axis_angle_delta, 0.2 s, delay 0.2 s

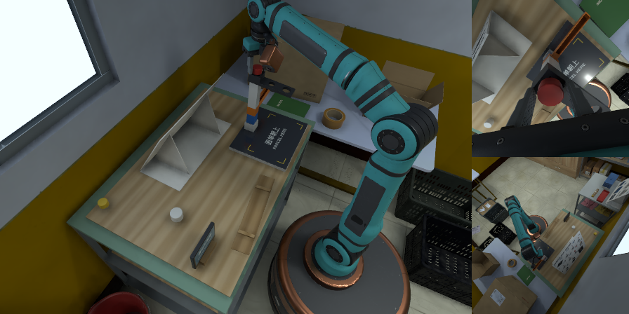R 604 -261 339, 1 0 -100, -64 -76 0, 48. Base. Camera 297 618 959, 25 -58 -78, -90 -43 4

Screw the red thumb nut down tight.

position: 0.0 0.0 0.0; rotation: -0.16 0.37 0.92 0.6; gripper: 2.9
base: 0.0 0.0 0.0
